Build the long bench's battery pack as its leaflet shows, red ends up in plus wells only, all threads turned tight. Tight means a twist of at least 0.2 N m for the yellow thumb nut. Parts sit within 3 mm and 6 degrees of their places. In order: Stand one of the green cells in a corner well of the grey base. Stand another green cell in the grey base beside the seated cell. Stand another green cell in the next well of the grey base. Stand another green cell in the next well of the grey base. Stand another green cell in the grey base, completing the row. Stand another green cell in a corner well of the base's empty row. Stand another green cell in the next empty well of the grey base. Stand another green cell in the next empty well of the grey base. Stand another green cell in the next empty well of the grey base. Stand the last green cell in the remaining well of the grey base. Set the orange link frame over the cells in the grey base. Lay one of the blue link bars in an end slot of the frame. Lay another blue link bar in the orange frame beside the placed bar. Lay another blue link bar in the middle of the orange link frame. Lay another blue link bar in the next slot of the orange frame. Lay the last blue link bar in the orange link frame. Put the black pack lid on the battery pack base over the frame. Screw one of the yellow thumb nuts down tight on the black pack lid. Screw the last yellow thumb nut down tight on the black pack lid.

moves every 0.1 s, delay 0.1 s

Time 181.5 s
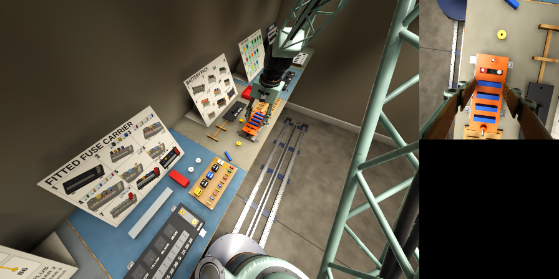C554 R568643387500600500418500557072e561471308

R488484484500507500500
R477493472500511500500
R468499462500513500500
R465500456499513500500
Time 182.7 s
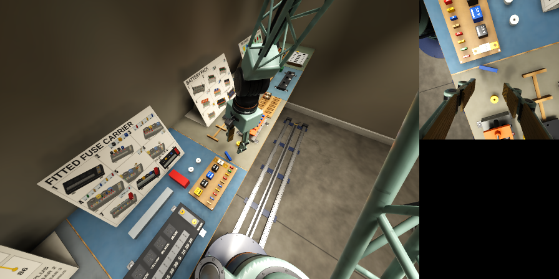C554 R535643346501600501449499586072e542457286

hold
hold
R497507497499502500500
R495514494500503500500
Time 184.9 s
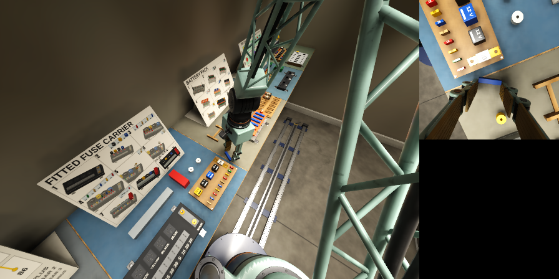C554 R531658341500600500457500590057e538464297

R504482504500508500500
R509482509500517500500
R513486515500527500500
R515487518499535500500
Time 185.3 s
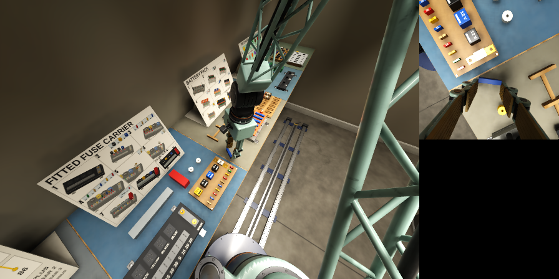C554 R534651344500600500476500597057e542461293

R516484519500539500500
R516480517500540499500
R515477515500541499500
R513476515500540499500
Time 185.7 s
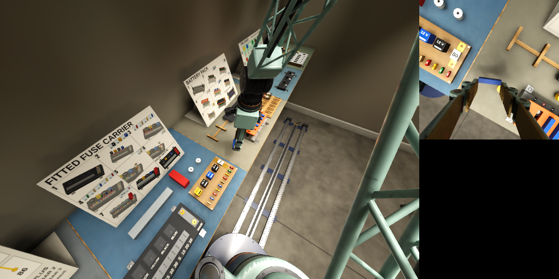C554 R541643352499600499535501594057e547458290

R513476515500540499500
R512477515500540499500
R512479516500540499500
R513486516500540499500
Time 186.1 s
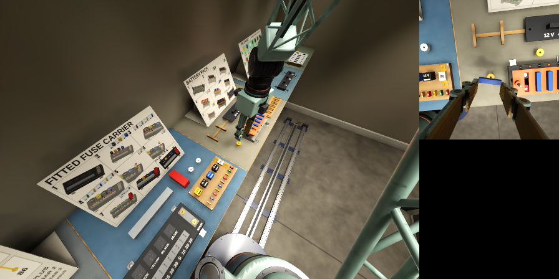C554 R546633359499600499583501555057e550456285

R515494517500541499500
R516499518501541500500
R515500518501540500500
R515500518501539499500
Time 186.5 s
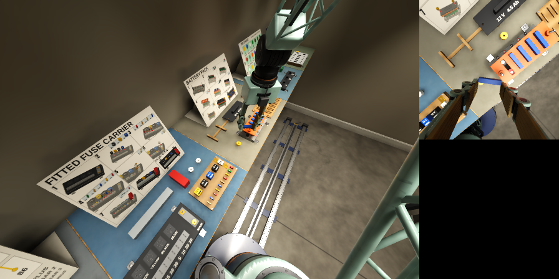C554 R553630366499600499600501496057e554458289

R514503519500536499500
R514513518500528499500
R513523515501520499500
R508526509501511499500
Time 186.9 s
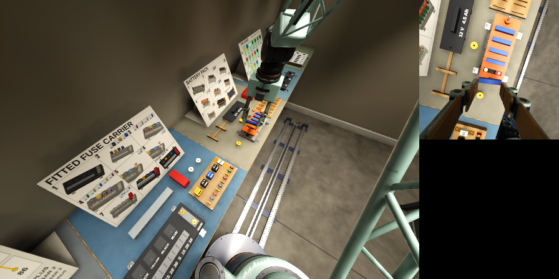C554 R559634374499600499586500449057e557463297

R503521503
R500511501502500500500
R500503499501500500500
hold
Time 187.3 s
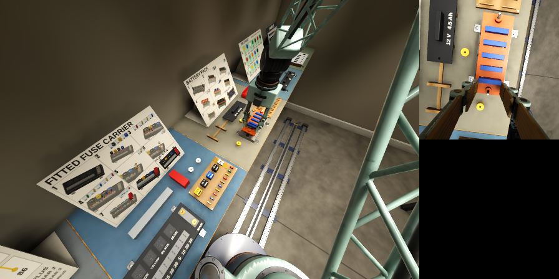C554 R560641376499600500583500444057e557465301

hold
R500501500
R500503501
R500505501
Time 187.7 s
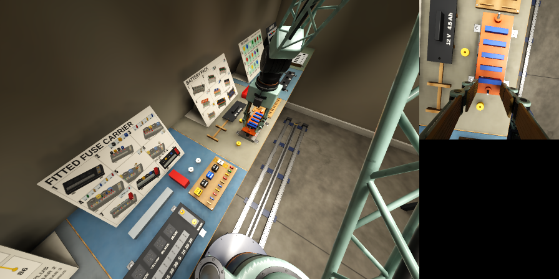C554 R561641376499600500583500444057e557466301

R500505501
R499505500
R500505501
R500503500
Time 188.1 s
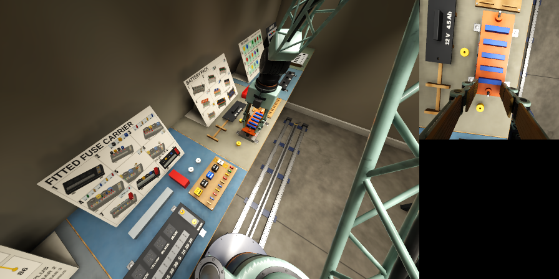C554 R560644376499600500583500444057e557467303

hold
hold
R500500500500500500510
R500500500500500500507
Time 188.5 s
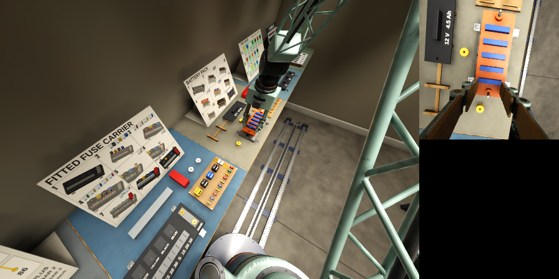C554 R560644376500600500583500444057e557467303

hold
hold
R500497501
R499488504
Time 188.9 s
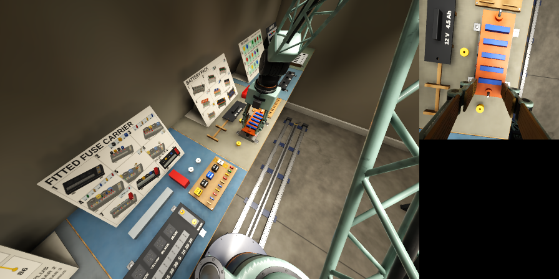C554 R560644376500600500583500444064e557467303

R497484512
R493491525
R489501538
R487503548
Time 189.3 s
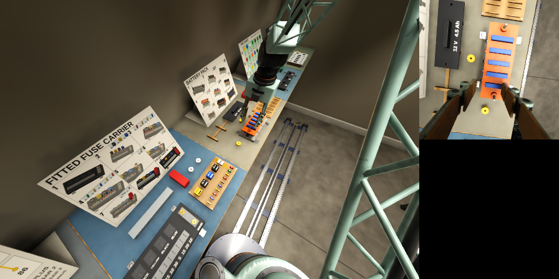C554 R558639386500600499583500444064e556469306

R486501553
R486502555
R485503554
R486505551
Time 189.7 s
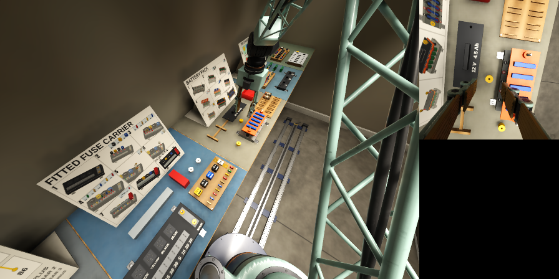C554 R551640410500600498583499444064e552481320

R488509546
R490514538
R492517528
R495517517
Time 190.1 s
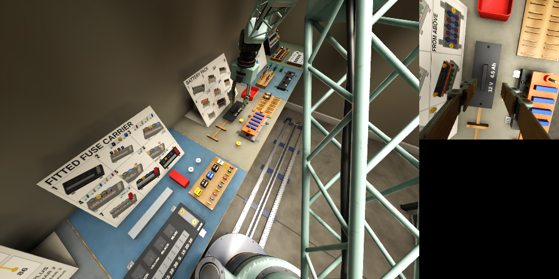C554 R547645426500600497583499444064e550493331

R497514509
R499508503
hold
hold
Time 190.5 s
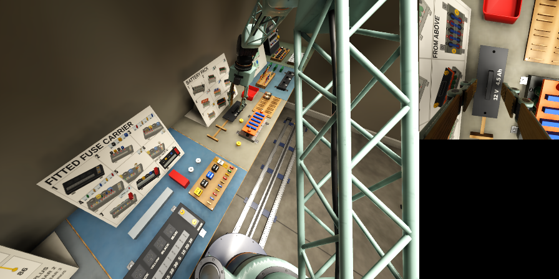C554 R546649429500600499583500444064e549496333

hold
R500500500500500500468
hold
hold
hold
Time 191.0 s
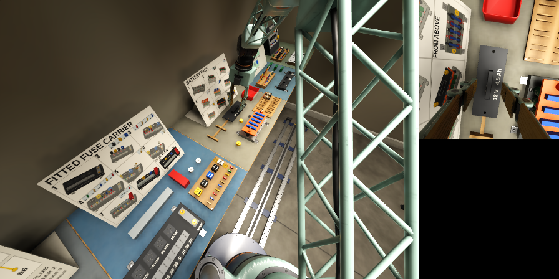C554 R546649428500600499583500444061e549495333

hold
hold
hold
hold
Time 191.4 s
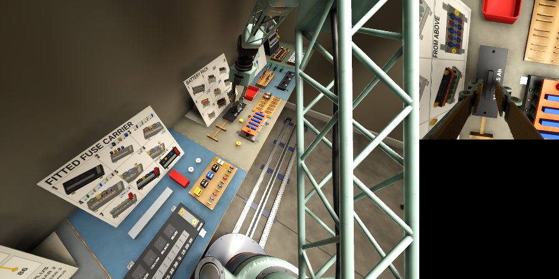C554 R546649428500600499583500444032e549495333

R500502500
R500508500
R500514500
R500515500
R500512500
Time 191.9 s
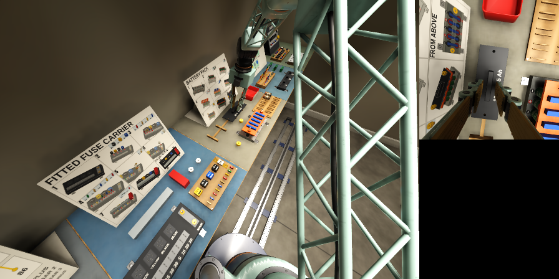C554 R546653429500600499583500444032e549498335

R500506500501500500500
hold
hold
hold
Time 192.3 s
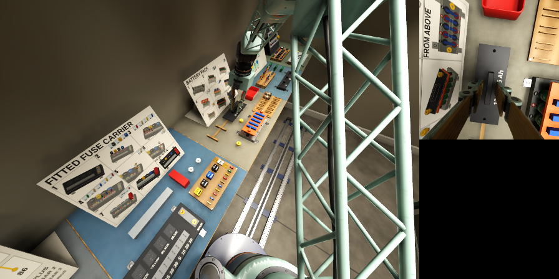C554 R546655429500600500583500444032e549498335

R500501500500500500468
hold
hold
hold
hold
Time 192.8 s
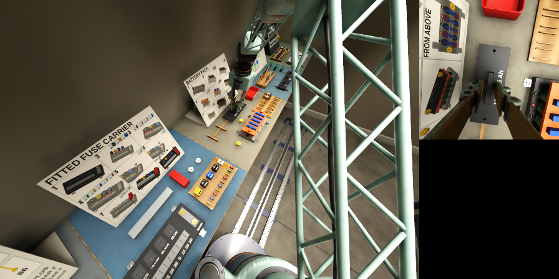C554 R546655429500600500583500444016e549498335

hold
R500499500
R500491499
R501481498
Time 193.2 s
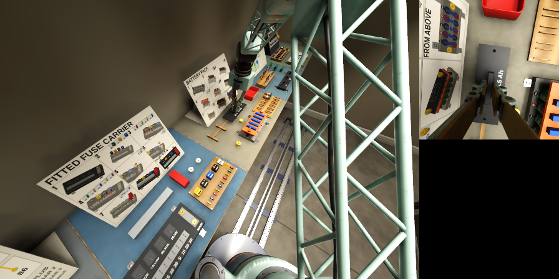C554 R546655428500600500583500444013e549497334

R504472493
R509468488
R515466479
R521469470
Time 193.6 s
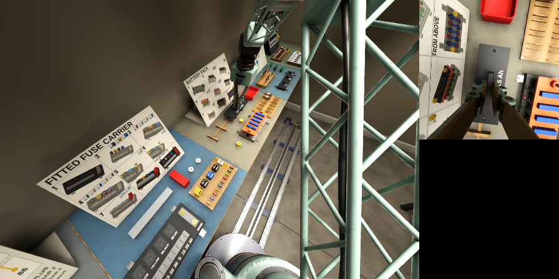C554 R549642425500600501583501444013e552487326

R526480462
R530492457
R530496457
R528492459
